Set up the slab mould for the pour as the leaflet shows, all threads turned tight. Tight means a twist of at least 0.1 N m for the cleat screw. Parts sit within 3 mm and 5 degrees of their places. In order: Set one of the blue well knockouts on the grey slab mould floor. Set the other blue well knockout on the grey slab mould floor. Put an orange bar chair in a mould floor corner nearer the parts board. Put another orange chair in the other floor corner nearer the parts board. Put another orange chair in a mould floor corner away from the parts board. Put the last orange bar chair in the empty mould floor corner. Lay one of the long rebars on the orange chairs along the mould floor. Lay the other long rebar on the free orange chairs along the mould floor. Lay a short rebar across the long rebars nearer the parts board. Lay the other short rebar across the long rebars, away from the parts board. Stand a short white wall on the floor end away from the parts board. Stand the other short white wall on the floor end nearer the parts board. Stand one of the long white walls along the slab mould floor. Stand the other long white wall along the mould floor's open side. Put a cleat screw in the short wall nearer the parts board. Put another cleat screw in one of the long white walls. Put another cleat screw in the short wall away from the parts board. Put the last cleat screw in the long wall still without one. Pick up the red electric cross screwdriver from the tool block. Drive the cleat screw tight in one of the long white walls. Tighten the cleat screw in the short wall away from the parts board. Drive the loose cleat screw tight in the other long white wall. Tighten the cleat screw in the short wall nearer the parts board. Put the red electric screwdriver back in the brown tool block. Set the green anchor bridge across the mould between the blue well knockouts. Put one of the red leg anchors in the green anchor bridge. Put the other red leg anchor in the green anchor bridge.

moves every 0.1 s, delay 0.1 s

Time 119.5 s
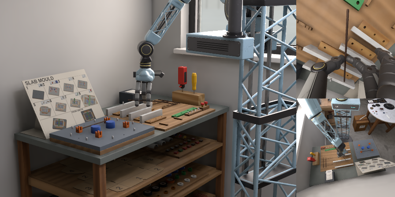C513 R495649866500600501489501401000t500487675i530595676m500510677r470594676e563486866

R481499447499484499500e470497487
R481499447499485499500e470498486
R480499447499485500500e469498484
R480499447500484500500e468499483
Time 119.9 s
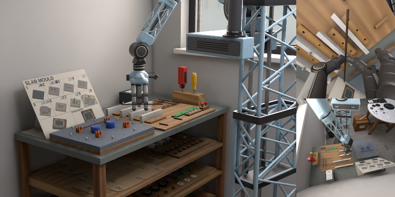C513 R487648844501600500511500401000t500487675i530595676m500510677r470594676e551484861

R481498446500484500500e469500483
R481498446500485500500e469502482
R480499447500485500500e469503481
R480499447500484500500e468504479
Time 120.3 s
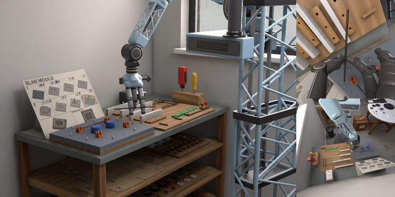C513 R479648822500600501533500406000t500487675i530595676m500510677r470594676e538484853

R481499447499484500500e469504478
R481498447499484500500e469505477
R481498447500485500500e469506476
R480498447500485500500e469506474
